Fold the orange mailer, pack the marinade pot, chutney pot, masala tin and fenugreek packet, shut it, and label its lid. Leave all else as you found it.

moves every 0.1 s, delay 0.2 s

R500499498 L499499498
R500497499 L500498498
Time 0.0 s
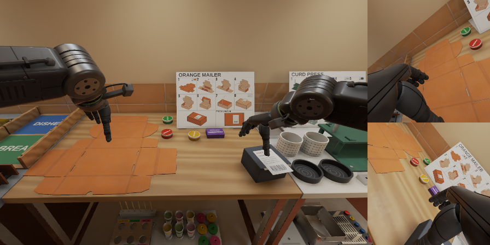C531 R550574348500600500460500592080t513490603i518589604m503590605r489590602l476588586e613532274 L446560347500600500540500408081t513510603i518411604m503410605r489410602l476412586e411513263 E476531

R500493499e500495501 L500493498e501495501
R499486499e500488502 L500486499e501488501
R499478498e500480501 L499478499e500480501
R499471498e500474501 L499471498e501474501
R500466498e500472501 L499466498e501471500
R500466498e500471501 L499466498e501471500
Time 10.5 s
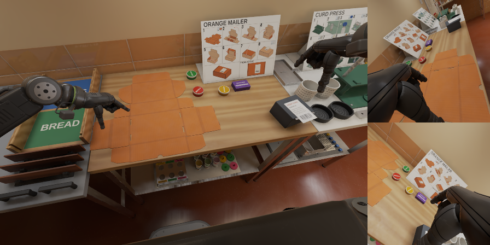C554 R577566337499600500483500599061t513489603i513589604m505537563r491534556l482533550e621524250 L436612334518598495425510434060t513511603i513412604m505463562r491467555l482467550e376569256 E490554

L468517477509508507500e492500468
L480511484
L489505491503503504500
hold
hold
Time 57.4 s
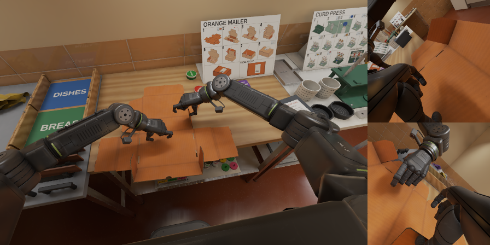C554 R498633359473596499404473497041t513502598i512576599m505537563r492534555l482533550e579586307 L470643338510600501402510484034t513493593i513429593m505463563r492467555l482468550e399588278 E490554

R463506448501495485500 L432486526501491482500t500496497i500503498
R460510446501494486500 L435487524501491483500t501494498i501505498m500500498r500500498l500500498
R463516450501495487500e476500511 L441492522501493485500t501493499i501507498m500500497
R469525458501495489500e474505508 L449498520502494486500t500503499i500496499m500500502r500500501l500500501
R479537471501497493500e477512503 L460507517502496489500i499494500m500500503r500500502l500500502
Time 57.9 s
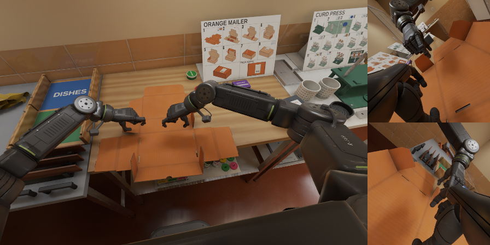C554 R486635341494600499401493492043t513502600i512577601m505537563r492534555l482533550e577583310 L446638348532595504409532473023t513485591i514437591m505463560r492466553l482467548e395589272 E490554

R488547483 L469515514502498491500
R496548492 L478522512501500494500
R499542496 L486525510501501496500t500501500
R501529497 L496525507
R501516498 L506522505501501499500
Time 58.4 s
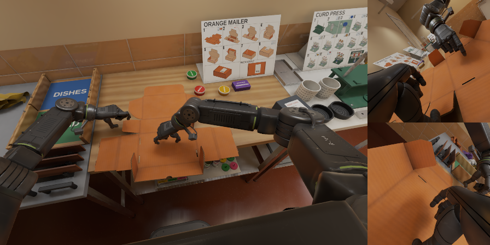C554 R481650334500600500401500489043t513502600i512577601m505537563r492534555l482533550e570589310 L433643354544590507415544472031t513491591i513431591m505463562r492466555l482467550e403590278 E490554

L516518503
L521512503
L521501503500501501500
L519488502
Ri501499500 L518478501501503500500e486498493
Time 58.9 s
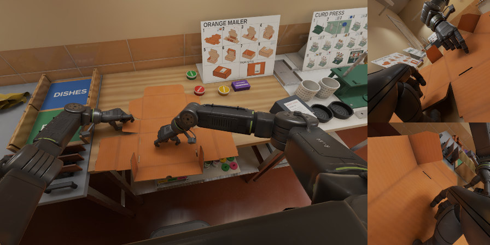C554 R481653334500600500401500489043t512501599i512578600m505537563r492534555l482533550e569590310 L438649357545589507415545473031t513491591i513431591m505463562r492466555l482467550e411591285 E490554

Rt501499500 L520474500501504500500e487495494
L524474500502506500500
L529476501503508500500
Ri501500501 L535481502503508500500
Rt501500501 L539487504503508500500
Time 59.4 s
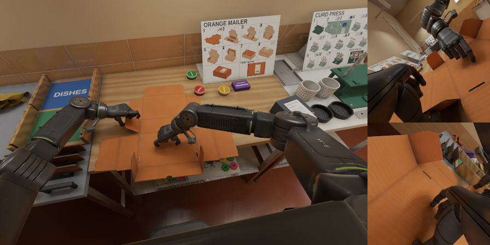C554 R481653334500600500401500489044t513501599i512577600m505537563r492534555l482533550e569590310 L446641357544589506413545479032t513491591i513431591m505463562r492466555l482467550e407591282 E490554

L542498507502506500500
Ri501500501 L542510510
Ri501500501 L536523509
Rt500500501 L528532506t499500500
Ri501500501 L519532503
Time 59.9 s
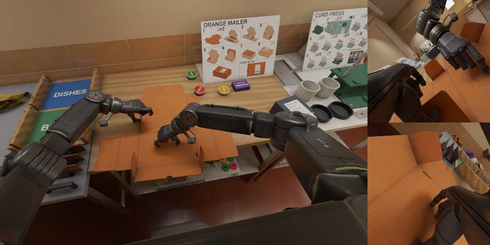C554 R481653334500600500401500489043t513501599i513577600m505537563r492534555l482533550e569590310 L460641360545589505412545487032t513491591i513431591m505463562r492466555l482467550e416591288 E490554

L512527501
L506518500
hold
hold
hold
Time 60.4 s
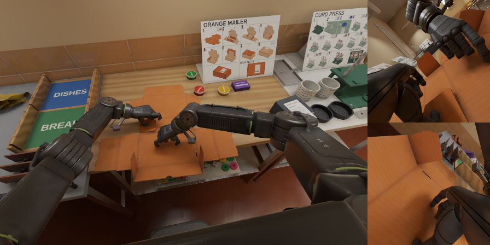C554 R481653334500600500401500489043t513502600i513578601m505537563r492534555l482533550e569590310 L465650361545589505412545487031t513491591i513431591m505463562r492466555l482467550e428591292 E490554

hold
hold
L499491500500500503500t500498500i500503500
Rt501499500 L496481501500500506500t501493500i501508500
L490475502500500509500t501491500i501507500e462496490
L484476501501500511500t500497499i500503499m500500499r500500499
